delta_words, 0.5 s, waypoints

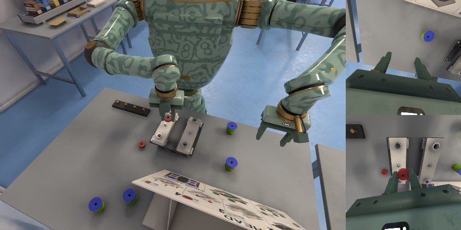R -31 503 421, 0 100 0, 99 0 -14, 28. L 305 490 313, 0 100 -1, -93 0 36, 62. Base. Camera 655, -2 76 65, 100 3 0

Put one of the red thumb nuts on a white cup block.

R right 76 down 5 near 20 ccw 24 close 14 L right 9 up 2 near 3 tipaway 0 B500500500
